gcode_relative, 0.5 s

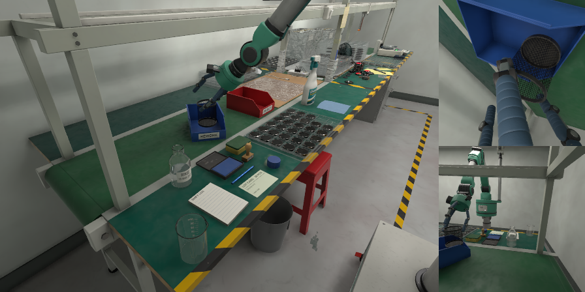R 1010 241 163, 70 17 -69, -67 -17 -72, 92. Camera 324 921 521, 56 -64 -52, -75 -66 -1

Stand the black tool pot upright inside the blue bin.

G91 G1 X2.7 Y1.2 Z-43.3 A0.0 B0.0 C0.0 S89.9
